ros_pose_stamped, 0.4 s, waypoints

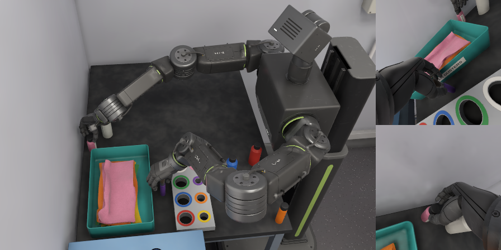R 728 -84 68, 15 14 -98, 70 -71 0, 35, tips 12 15 104, 17 63 105, 4 63 106, -11 63 102, -23 65 91. L 485 135 71, 0 0 -100, -100 -1 0, 27, tips 12 -20 105, 18 -59 106, 3 -59 105, -11 -59 103, -24 -61 92. Base. Camera 510 853 1107, -10 -68 -73, -99 12 3
right_pose: {position: {x: 0.7279, y: -0.0838, z: 0.0677}, orientation: {x: -0.921, y: -0.377, z: -0.094, w: 0.037}}
right_gripper: {position: 0.0350}
right_thumb: {thumb_x: 0.0123, thumb_y: 0.0155, thumb_z: 0.1044}
right_index: {index_x: 0.0175, index_y: 0.0631, index_z: 0.1054}
right_middle: {middle_x: 0.0036, middle_y: 0.0631, middle_z: 0.1056}
right_ring: {ring_x: -0.0107, ring_y: 0.0633, ring_z: 0.1023}
right_little: {little_x: -0.0231, little_y: 0.0650, little_z: 0.0915}
left_pose: {position: {x: 0.4847, y: 0.1354, z: 0.0715}, orientation: {x: -0.711, y: 0.703, z: 0.002, w: 0.001}}
left_gripper: {position: 0.0273}
left_thumb: {thumb_x: 0.0123, thumb_y: -0.0196, thumb_z: 0.1047}
left_index: {index_x: 0.0178, index_y: -0.0595, index_z: 0.1056}
left_middle: {middle_x: 0.0035, middle_y: -0.0594, middle_z: 0.1051}
left_ring: {ring_x: -0.0107, ring_y: -0.0591, ring_z: 0.1025}
left_little: {little_x: -0.0236, little_y: -0.0608, little_z: 0.0921}
base: {forward: 0.0000, left: 0.0000, turn_left: 0.000}

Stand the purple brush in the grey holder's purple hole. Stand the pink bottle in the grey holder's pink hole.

right_pose: {position: {x: 0.7256, y: -0.0788, z: 0.0676}, orientation: {x: -0.921, y: -0.377, z: -0.094, w: 0.037}}
right_gripper: {position: 0.0251}
right_thumb: {thumb_x: 0.0123, thumb_y: 0.0205, thumb_z: 0.1044}
right_index: {index_x: 0.0175, index_y: 0.0581, index_z: 0.1054}
right_middle: {middle_x: 0.0036, middle_y: 0.0571, middle_z: 0.1055}
right_ring: {ring_x: -0.0107, ring_y: 0.0583, ring_z: 0.1023}
right_little: {little_x: -0.0231, little_y: 0.0590, little_z: 0.0914}
left_pose: {position: {x: 0.4806, y: 0.1396, z: 0.0714}, orientation: {x: -0.712, y: 0.703, z: 0.001, w: 0.001}}
left_gripper: {position: 0.0164}
left_thumb: {thumb_x: 0.0123, thumb_y: -0.0256, thumb_z: 0.1047}
left_index: {index_x: 0.0178, index_y: -0.0535, index_z: 0.1056}
left_middle: {middle_x: 0.0035, middle_y: -0.0544, middle_z: 0.1051}
left_ring: {ring_x: -0.0107, ring_y: -0.0531, ring_z: 0.1025}
left_little: {little_x: -0.0226, little_y: -0.0558, little_z: 0.0921}
base: {forward: 0.0000, left: -0.0001, turn_left: 0.001}
